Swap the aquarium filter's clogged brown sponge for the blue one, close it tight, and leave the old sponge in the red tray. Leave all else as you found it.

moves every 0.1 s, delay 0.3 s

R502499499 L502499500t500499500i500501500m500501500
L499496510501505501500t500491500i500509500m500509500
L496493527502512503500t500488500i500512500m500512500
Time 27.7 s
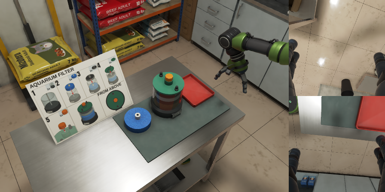C548 R607706461500600500425500566126t500425646i512574647m488574647e647620411 L490706264500600500575500434126t500575645i512426647m488426647e561630275

L493489542503518504500t500489500i500511500m500511500
L493487552503522505500t500489500i500511500m500511500
L495485555503523505500t500489500i500511500m500511500
L497485556504524505500t500489500i500511500m500511500
L500485555504524504500t500489500i500511500m500511500
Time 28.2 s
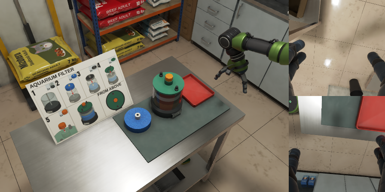C548 R607706461500600500425500566126t500425646i512574647m488574647e647620411 L487704272498600502566503425106t500562646i512439647m488439647e562631278

L502484555503524504500t500489500i500511500m500511500
L505483555503524504500t500489500i500511500m500511500
L507483555503524504500t500489500i500511500m500511500
L510483554503525504500t500489500i500511500m500511500
L512482553502525505500t500496499i500504499m500504499
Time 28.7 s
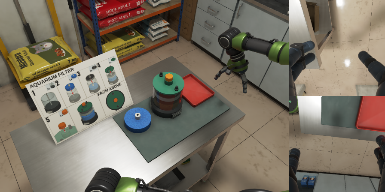C548 R607706461500600500425500566126t500425646i512574647m488574647e647620411 L486698295493599508538510408072t500545646i512456647m488456647e567633286

L514482552502525505500t500487497i500511498m500511498
L516481551501524504500t500496499i500503499m500503499
L518481551501524504500t500489498i500509499m500509499
L521481550501524504500t500503501i500498501m500498501
L523481548501524504500
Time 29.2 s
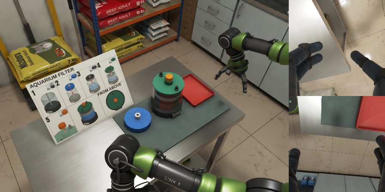C548 R607706462500600500425500566126t500425646i512574647m488574647e647620411 L489691317491599513505514401043t500530644i512470646m488470646e573636293

L525480547501524504500
L527479546500525505500
L529479544500525505500
L530479543500524505500
L532479541500524505500
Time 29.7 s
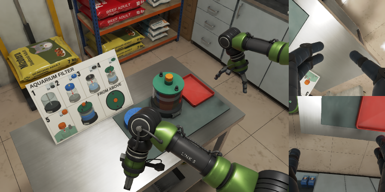C548 R608706462500600500425500566126t500425646i512574647m488574647e647620411 L497684337491598517471514405045t500531645i512469646m488469646e580638298

L533479539499524505500
L535478538499524505500
L536477536499524506500
L538477534499524506500
L539477532499524506500
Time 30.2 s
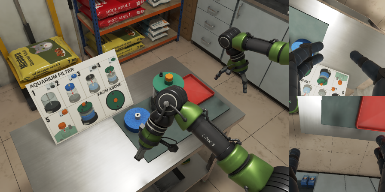C548 R608706462500600500425500566126t500425646i512574647m488574647e647620411 L508676354490598519441509420045t500531645i512469647m488469647e587641302

L540477530499524506500
L533481523499519505500
L522488513499512503500
hold
hold
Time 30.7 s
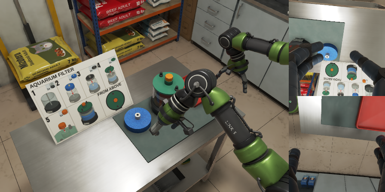C548 R608706462500600500425500566126t500425646i512574647m488574647e647620411 L523667368488597521417502444045t500531645i512469647m488469647e595642303

hold
L500499499
hold
hold
L501498498
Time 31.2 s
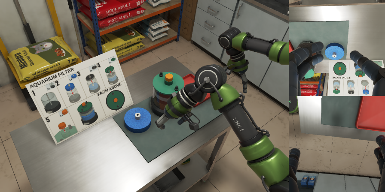C548 R608706462500600500425500566126t500425646i512574647m488574647e647620411 L527665371488597521413500450045t500531645i512469647m488469647e597643304

hold
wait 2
B501499500
B505493496
B513482491
B521469486
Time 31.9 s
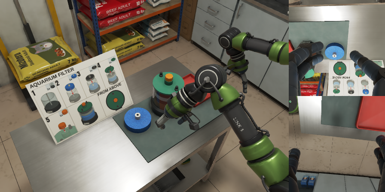C548 R608706462500600500425500566126t500425646i512574647m488574647e647620411 L527664370488597521413500450045t500531645i512469647m488469647e597643304

B528460482
B532453478
B533451477
B532452477
B529458480
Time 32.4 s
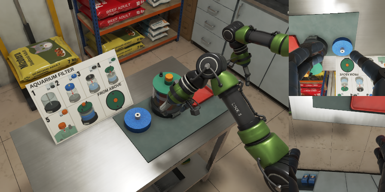C548 R615705477500600501427500569126t500425646i512574647m488574647e653619427 L530664389489597522412500453045t500531645i512469647m488469647e599643321

B523467484
L499499492501500500500 B515478489
B507489494
L498499495
hold
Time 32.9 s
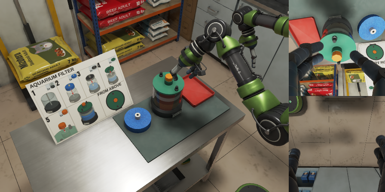C548 R634707512500600499433500574126t500425646i512574647m488574647e667621455 L543665431490597521408499460045t500531645i512469647m488469647e605643354

hold
hold
hold
hold
hold
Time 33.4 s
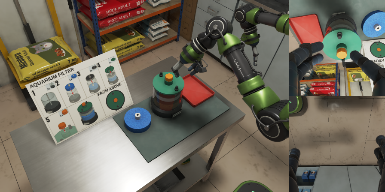C548 R635705513500600500434500575126t500425646i512574647m488574647e669621458 L543664433491597523408500461045t500531645i512469647m488469647e606643358

hold
hold
hold
hold
hold
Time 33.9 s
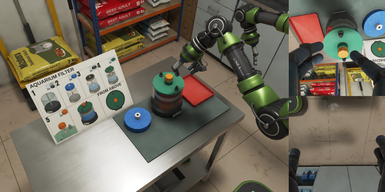C548 R636706514500600500434500575126t500425646i512574647m488574647e669620459 L544664434490597522408500461045t500531645i512469647m488469647e605643359

hold
B499500500
B495500500
B492500500
hold
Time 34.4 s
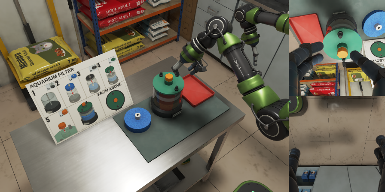C548 R636706514500600500434500575126t500425646i512574647m488574647e668620459 L544664434491597522408500461045t500531645i512469647m488469647e605643359

hold
hold
hold
hold
hold
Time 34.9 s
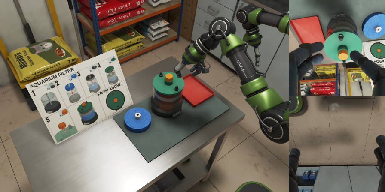C548 R638705512500600500434500575126t500425646i512574647m488574647e670620457 L546664431490597523408500461045t500531645i512469647m488469647e607643357

hold
hold
hold
hold
hold
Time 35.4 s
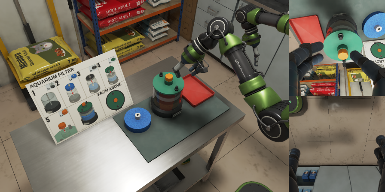C548 R637706513500600500434500575126t500425646i512574647m488574647e670620457 L545665433491597522408500461045t500531645i512469647m488469647e607643357

L492507508497516497500
L485513517494532494500
L479518523491545492500
L476519526490550492500
L475520527489552493500
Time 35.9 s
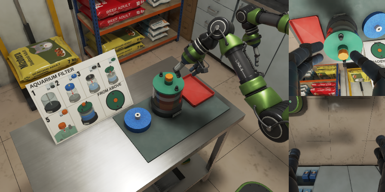C548 R637706512500600500434500575126t500425646i512574647m488574647e670620457 L545665433492597522407500464045t500531645i512469647m488469647e606643357

L476520528489553495500
L477520529489554497500
L478519527489552498500
L484513520492538500500
L491507511496522500500
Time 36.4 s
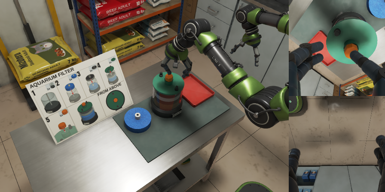C548 R637706512500600500434500575126t500425646i512574647m488574647e670620457 L536673443513599505405511528045t500531645i512469647m488469647e595636366

hold
hold
hold
hold
L501506499
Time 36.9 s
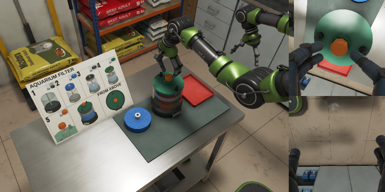C548 R637706513500600500434500575126t500425646i512574647m488574647e670621457 L530679450513598487428518567045t500532645i512469647m488469647e588627375

L501513499t500497500i500503500m500503500
L501518499t500501500i500501500m500501500
L501519499t500497500i500503500m500503500
L501513499t500500501i500500501m500500501
L501507499i500499500m500499500
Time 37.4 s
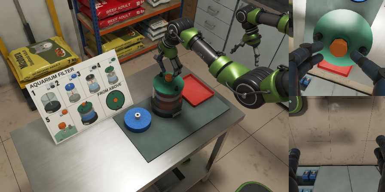C548 R637706512500600500434500575126t500425646i512574647m488574647e670620457 L530680450513598488429518568044t500531645i512469647m488469647e588627375

Lt500501500i500499500m500499500
hold
hold
hold
Lt500496500i500505500m500505500
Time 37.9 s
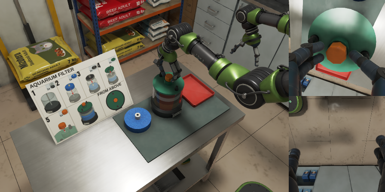C548 R637706512500600500434500575126t500425646i512574647m488574647e670620457 L530685450513598488429518568043t500530646i512470647m488470647e588627375

L501499499500499500500t500488500i500512500m500512500
L501499499500498500500t500488500i500512500m500512500
L501499499500497500500t500497500i500501500m500501500
L501500499500496500500t500494497i500504498m500504498
L501501498500494500500t500487494i500510496m500510496
L500500498500488500500t500482493i500514495m500514495
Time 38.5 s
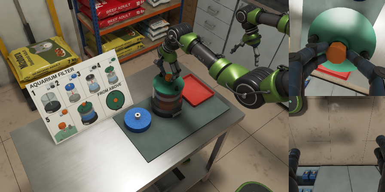C548 R637706512500600500434500575126t500425646i512574647m488574647e670620457 L530685450513598488428518567029t500524646i512477648m488478648e588627375

L500500498500481501500
L501499498500470500500t500482493i500515495m500515495
L501499498500459500500t500483494
L501499498500448500500
L501499498500439500500
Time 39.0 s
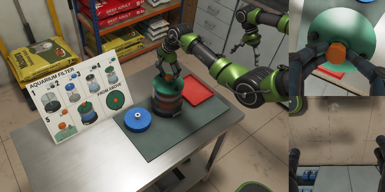C548 R637706512500600500434500575126t500425646i512574647m488574647e670620457 L530686450515598490418518555027t500522644i512478646m488478646e588627376

L501499498500433501500
L502499499499430501500
L502499499499429501500
L502499499499429500500
L502499499499430500500
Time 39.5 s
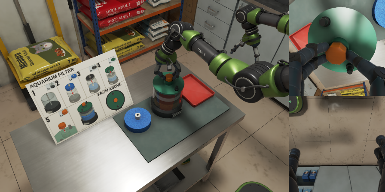C548 R637706512500600500434500575126t500425646i512574647m488574647e670621457 L530686450518598503403518484027t500522644i512478646m488479646e588624379

L501499499499430500500
L501498499499430500500
L501498499499429500500
L501498499500429499500
L501499499500433499500
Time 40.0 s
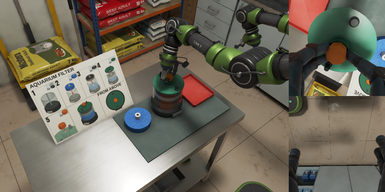C548 R637706512500600500434500575126t500425646i512574647m488574647e670620457 L530686450507598516457518411027t500522644i512479646m488479646e583616385

L501499498500451499500
L500499498500471499500
hold
hold
hold
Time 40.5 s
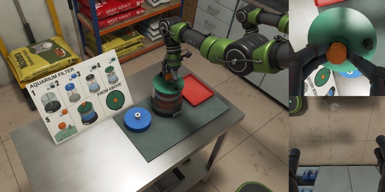C548 R637706512500600500434500575126t500425646i512574647m488574647e670620457 L531686450493599516539517409027t500523644i512479646m488479646e578607389

hold
L499499499501501500500t500486496i500510497m500510497
L499499499501503500500t500495499i500504499m500503499
L499499499501509500500t500501500i500499500m500499500
L499499499501517500500t500502500i500498500m500498500
L499499498501534500500t500502500i500497500m500496500
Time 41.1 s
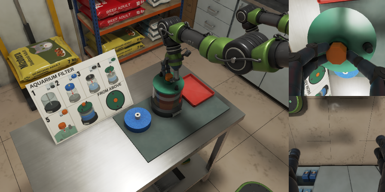C548 R637706512500600500434500575126t500425646i512574647m488574647e670620457 L531686450492599515545517412027t500523645i512479646m488479646e577606390

L499499498501550500500t500503500i500496500m500495500
L500499498500561500500t500504500i500494500m500494500
L501498498500566500500t500504500
L501498497500568501500t500502500
L501498497500569501500i500498500
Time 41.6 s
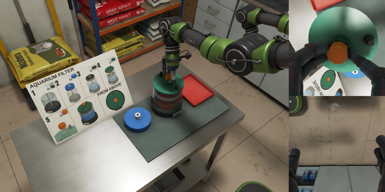C548 R637706513500600500434500575126t500425646i512574647m488574647e670620457 L530686451497598517516518403035t500528645i512476646m488475646e579608389

L501498497500569501500
L500499498500569501500
L500499498500569501500m500499500
L500499498500570501500
L500499498500569501500
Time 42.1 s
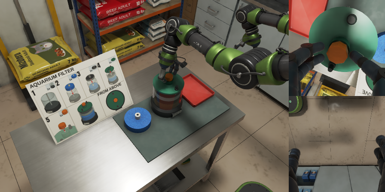C548 R637706512500600500434500575126t500425646i512574647m488574647e670621457 L530685451513598513432519429043t500531645i512471646m488471646e584618384

L500499498500569501500
L500498499501569501500
L499499499501566501500
L499498499502548501500
hold
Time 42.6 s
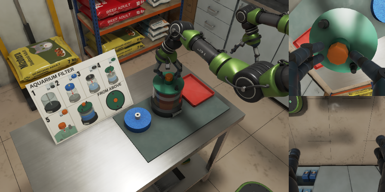C548 R637706512500600500434500575126t500425646i512574647m488574647e670620457 L531685450519598497403519514043t500531645i512471646m488471646e588625378

L499499499501511501500
hold
hold
L501499499
hold
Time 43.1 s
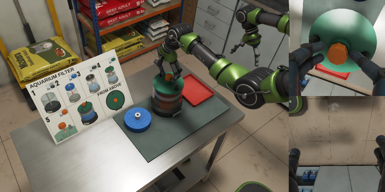C548 R637706512500600500434500575126t500425646i512574647m488574647e670620457 L530685450513598488428517567043t500531645i512471646m488471646e588627375

hold
L501499498
L502499498
hold
hold
L501500498
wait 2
